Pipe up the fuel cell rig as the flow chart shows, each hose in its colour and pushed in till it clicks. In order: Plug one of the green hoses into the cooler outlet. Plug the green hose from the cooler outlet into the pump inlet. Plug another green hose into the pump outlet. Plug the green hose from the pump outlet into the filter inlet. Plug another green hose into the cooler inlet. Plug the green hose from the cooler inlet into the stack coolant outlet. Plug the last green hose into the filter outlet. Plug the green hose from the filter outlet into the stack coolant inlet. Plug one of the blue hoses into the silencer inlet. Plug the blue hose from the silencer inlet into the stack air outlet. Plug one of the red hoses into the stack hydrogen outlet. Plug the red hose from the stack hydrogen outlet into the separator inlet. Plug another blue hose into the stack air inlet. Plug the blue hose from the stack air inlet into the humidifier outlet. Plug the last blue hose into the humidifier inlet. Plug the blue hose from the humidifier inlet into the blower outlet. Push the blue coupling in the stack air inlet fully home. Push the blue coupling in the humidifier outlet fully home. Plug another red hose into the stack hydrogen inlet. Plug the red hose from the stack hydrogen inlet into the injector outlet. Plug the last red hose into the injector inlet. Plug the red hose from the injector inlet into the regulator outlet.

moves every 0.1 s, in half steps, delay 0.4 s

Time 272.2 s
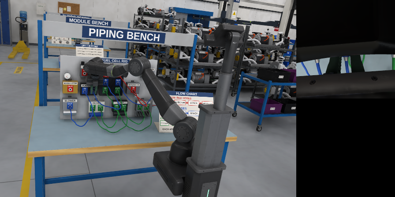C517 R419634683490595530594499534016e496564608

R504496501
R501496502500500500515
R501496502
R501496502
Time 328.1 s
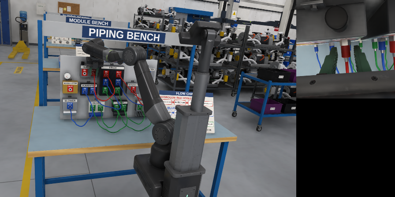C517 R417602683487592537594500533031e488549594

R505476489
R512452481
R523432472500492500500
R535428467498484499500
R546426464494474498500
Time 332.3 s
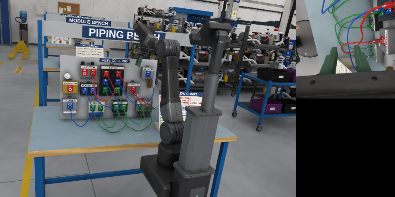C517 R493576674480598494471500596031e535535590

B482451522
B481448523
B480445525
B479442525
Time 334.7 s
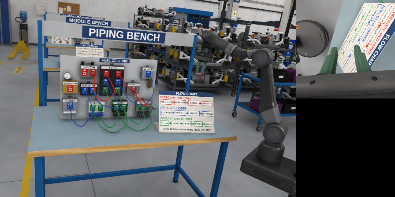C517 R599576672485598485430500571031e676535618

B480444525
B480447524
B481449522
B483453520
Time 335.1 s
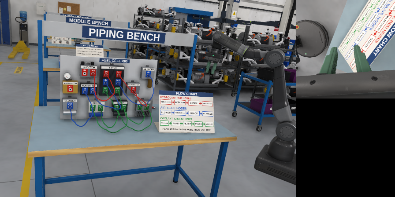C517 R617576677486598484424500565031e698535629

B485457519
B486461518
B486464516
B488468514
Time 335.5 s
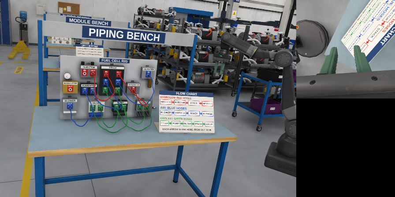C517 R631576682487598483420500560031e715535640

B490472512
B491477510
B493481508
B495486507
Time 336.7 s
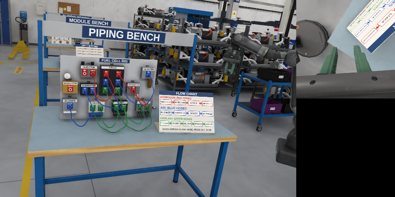C517 R648576690489598482415500553031e734535654

B513470517
B515466520
B517462522
B519458524
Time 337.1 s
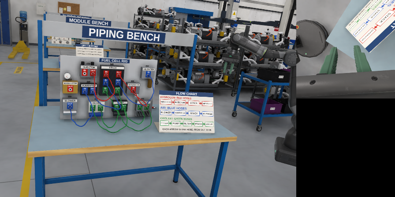C517 R647576693489598482414500551031e733535661

B521453526
B523449529
B525446531
B527444532
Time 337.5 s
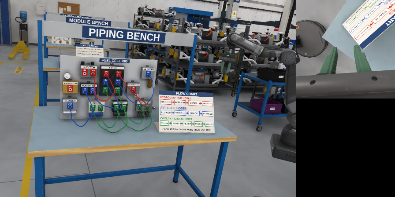C517 R644576701490598482411500545031e732535675

B528441534
B529438536
B530436537
B531434537
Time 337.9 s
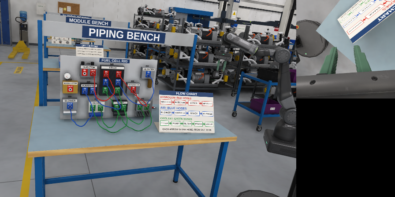C517 R639576713492598481407500537031e728535695

B531433538
B532432539
B532432539
B532432539
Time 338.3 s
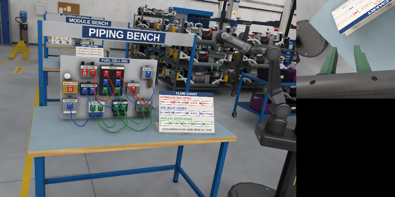C517 R631576727494598480404500527031e722535719

B532432539
B532432539
B532433539
B531434538
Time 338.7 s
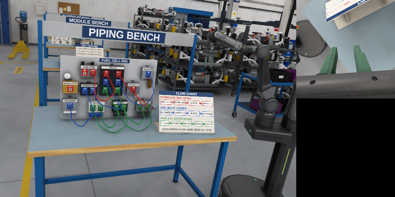C517 R620576740497598479401500516031e712535743

B530436537
B528438535
B527441534
B526444532
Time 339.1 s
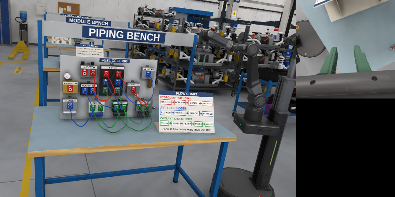C517 R609576753499598479400500504031e700535766

B525447531
B523450529
B521453527
B519457524
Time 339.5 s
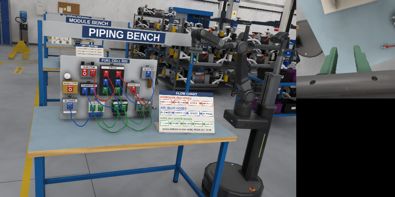C517 R598576763501598479400500494031e687535784

B517462521
B515466519
B513471517
B511476514
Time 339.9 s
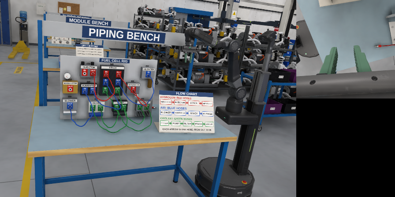C517 R587576769503598479401500486031e675535798

B509481511
B506485508
B504491505
B502496502
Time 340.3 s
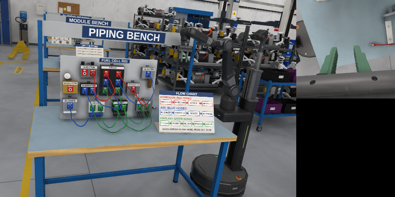C517 R581576774504598479402500480031e667535807

hold
hold
hold
hold
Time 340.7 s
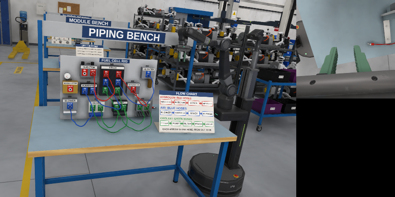C517 R578576775504598479402500478031e664535809

R488526505500492500513
R477554510498484499500
R463578513498478499500
R460586516498474501500
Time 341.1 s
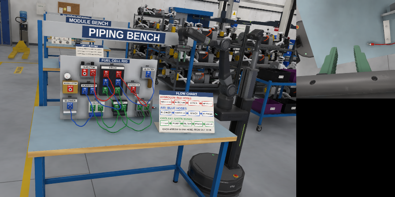C517 R578576775504598480402500478031e664535809

R458592518498472501500
R458590518498472501500
R459590516498472499500
R459590516498472499500
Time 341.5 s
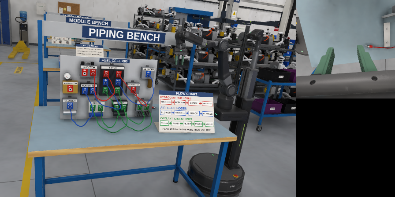C517 R572589777508598479406500466044e657538808

R457592515498474499500
R457592515498474501500
R459592516498472501500
R458590518498472499500
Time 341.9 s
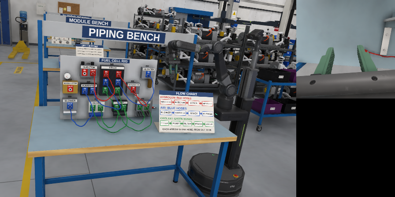C517 R562609780512597480415500447044e645544807

R458592518498474499500
R460592516498474499500
R459592516498472499500
R455588515496472499500
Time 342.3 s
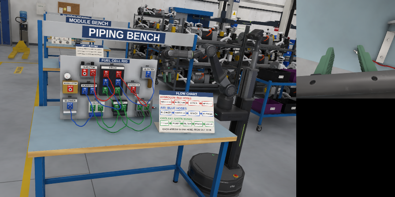C517 R553629784517597481428499431044e632554805

R449586513497474495500
R443580512498474493500
R444576510500476494500
R448568507499480496500
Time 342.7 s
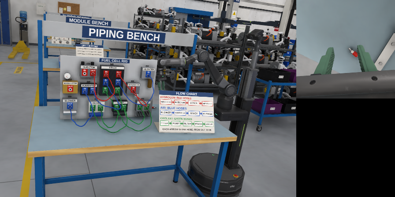C517 R543649787522596483443498418044e618569804

R465556505499486496500
R480544505501492498500
R493524502500496500500
hold
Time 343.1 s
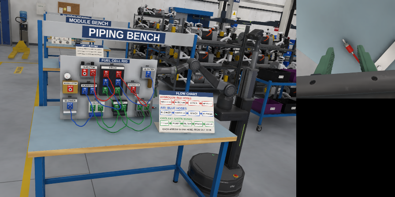C517 R531666789529595487459500409044e604593802

hold
hold
hold
R502498499
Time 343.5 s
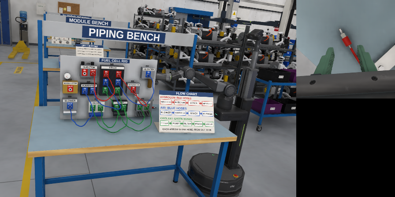C517 R527674790532594488465500406044e600602802

R503498497
hold
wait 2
R505516497500492500495
R507536496501486502500
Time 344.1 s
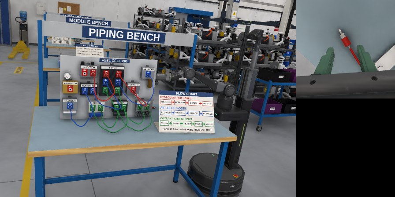C517 R527673790532594488465500406044e600602802

R512548493501486502500
R514544495499490502500
R513536497
R511524499
R507514498
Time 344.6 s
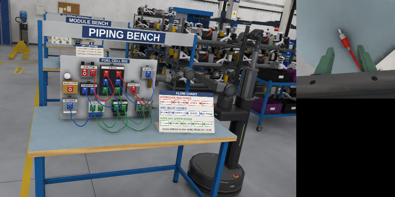C517 R528679789532594490471500404038e600604800

R505508497
R504504499
hold
hold
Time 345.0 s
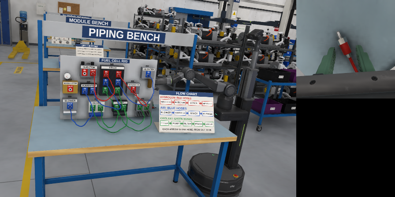C517 R530686788532594491474500404039e600604800

R502498501500500500462
hold
hold
hold
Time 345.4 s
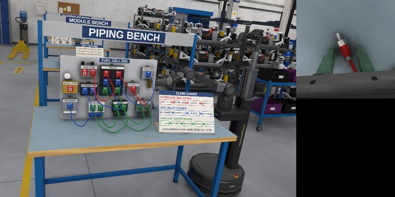C517 R530687788532594491474500404039e601604800

hold
hold
hold
hold
R523490508500494500500
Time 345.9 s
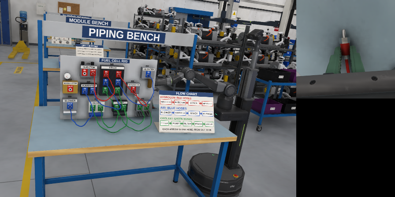C517 R530687788532594491474500404016e600604800

R542480520500490500500
R563470529499486502500
R574468532500482500500
R579462529502482499500
R579458523502486499500
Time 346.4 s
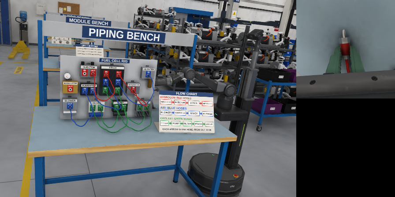C517 R533686789532594492476500403016e603597800

R576450510
R573444497501502498500
R569438481501510498500
R565436474499514498500
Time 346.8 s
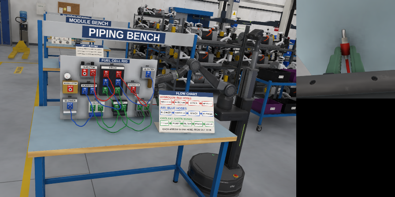C517 R548679795533594496488500401016e612577802

R562434469499516498500
R561436467501518498500
R559436466501518498500
R559434466499518498500
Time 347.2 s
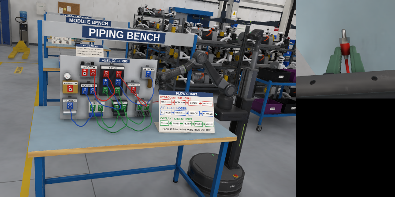C517 R563667794533594495485500401016e625562803

R561434467499516498500
R560434468499516498500
R561436467499518498500
R560436468501518498500
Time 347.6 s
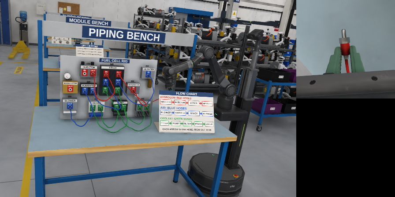C517 R575654787533594491472500404016e638550803

R561436467501518498500
R559436466499518498500
R557434465499516498500
R557434465499516498500
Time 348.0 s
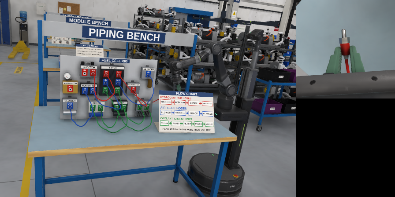C517 R588640780532594486460500408016e652541805

R557434464499518498500
R557434464499518498500
R555434463499516498500
R555434463497516497500
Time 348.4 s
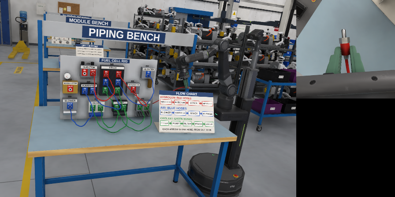C517 R600627772531593482449500414016e666535807

R555434463497518497500
R553434463497518497500
R554436461499516498500
R555436463499516498500
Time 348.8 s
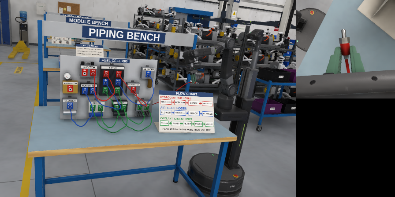C517 R612613764530593477438501421016e678530811

R555434463498518499500
R555434463498518499500
R557438464498518499500
R559442464500520500500
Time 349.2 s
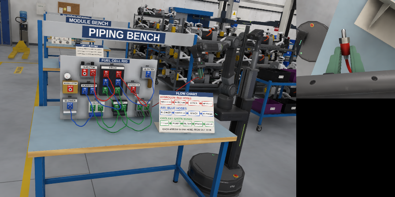C517 R623599756528592472429501430016e689528816

R561446465503524503500
R565450466507526504500
R567454466511526505500
R567456466513528506500
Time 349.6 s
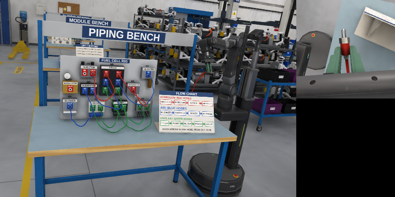C517 R635586748524592468420500440016e698527822

R569458467513528506500
R569458467511528505500
R571458467510526503500
R571458467506524500500
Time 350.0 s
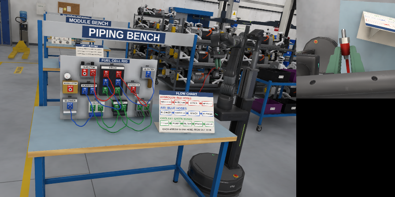C517 R649576740514594470410500457016e702527828

R571460465499518498500
R574460464490514497500
R576460464485510496500
R578460465480506497500
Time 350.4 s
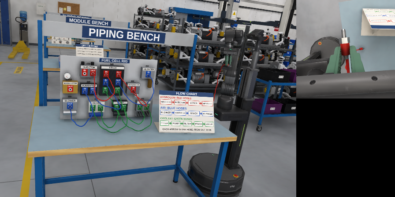C517 R664567733505597476403499476016e701527828

R576462464476506496500
R576460464476506496500
R576460464476504496500
R576462464478504496500
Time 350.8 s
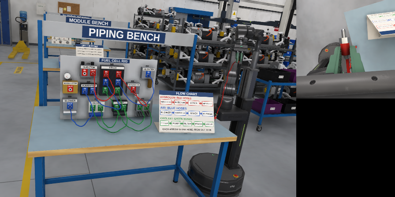C517 R680558725504595469401500486016e701527830

R568466469480504497500
R555472473484504498500
R531482485490502499500
hold
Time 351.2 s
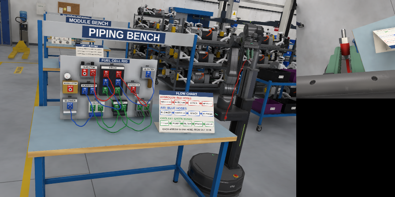C517 R697550717505588453401500490016e700527832

hold
hold
hold
hold
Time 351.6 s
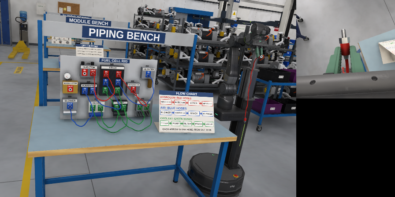C517 R707545712504583445400499492016e699527831

R498500501
R495500503
hold
R497500503
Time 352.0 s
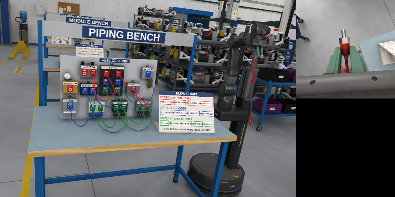C517 R707545712504583445400500492016e699527831

hold
hold
hold
hold
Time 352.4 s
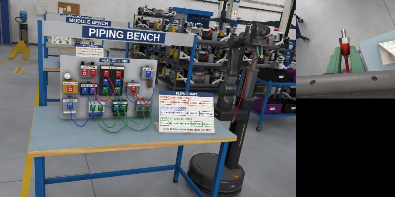C517 R706545712504583445400500492016e699527831

hold
hold
hold
B499501499
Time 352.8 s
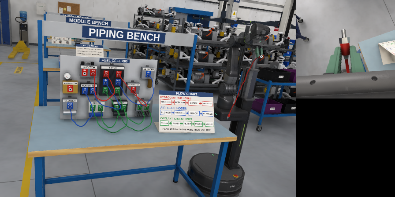C517 R706545712504583445400500492016e699527831

B498505497
B496511494
B494516491
B491521488
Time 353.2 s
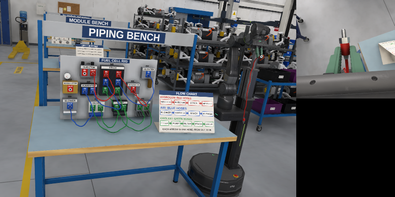C517 R706545712504583445400500492016e699527831

B489526486
B487531483
B486536480
B484541477
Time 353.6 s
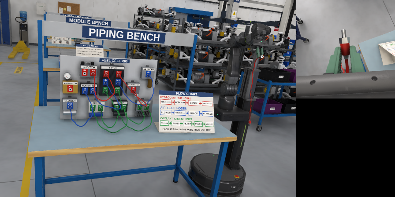C517 R707545708503583445400500494016e704527827

B482545474
B480549472
B479553470
B478557469
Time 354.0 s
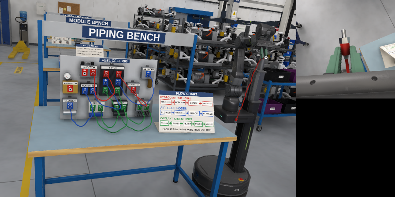C517 R710545698500583445400500499016e714527815

B477560467
R498500500 B476562465
B476564463
B475567462
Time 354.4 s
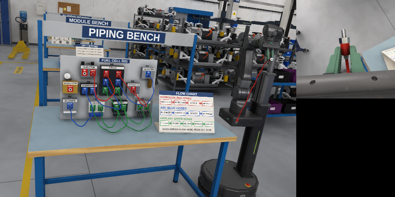C517 R714545681495583445400500508016e728527796

B474569462
B473570461
B473570461
B473571460
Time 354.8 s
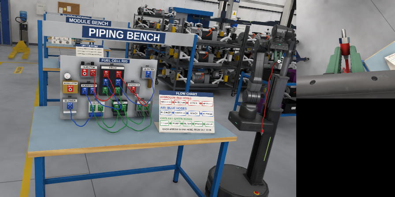C517 R716545659490583446402500518016e742527772

B473571460
B473570460
B473569461
B474568462
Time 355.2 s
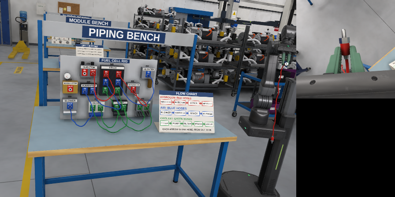C517 R716545635483583447404500529016e755527744

B475567463
B475565464
B476562465
B477559467
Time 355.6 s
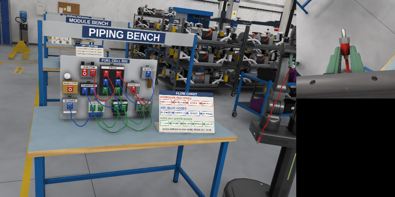C517 R713545611477583450409500541016e764527715

B478556468
B479553470
B481549472
B483545475
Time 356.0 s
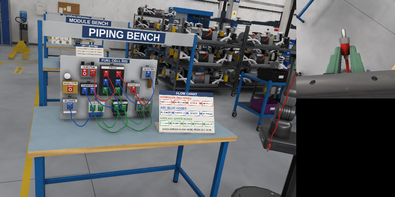C517 R707545589472583452413500550016e770527688

B484540478
B485536480
B487531482
B490526485
